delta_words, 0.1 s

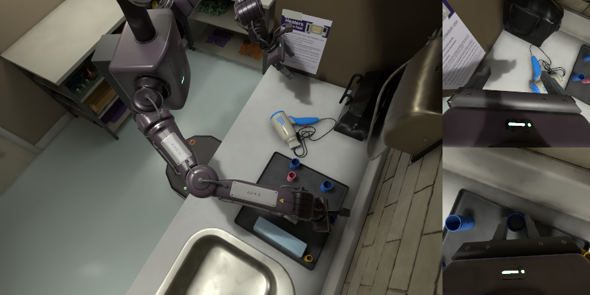R 281 959 160, 49 87 -4, -9 0 -100, 34. L 189 756 735, 64 77 -9, -15 0 -99, 110. Base. Camera 1907, -11 89 45, 99 12 0

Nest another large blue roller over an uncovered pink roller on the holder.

R left 4 up 43 tipaway 0 close 3 L right 0 B500500500
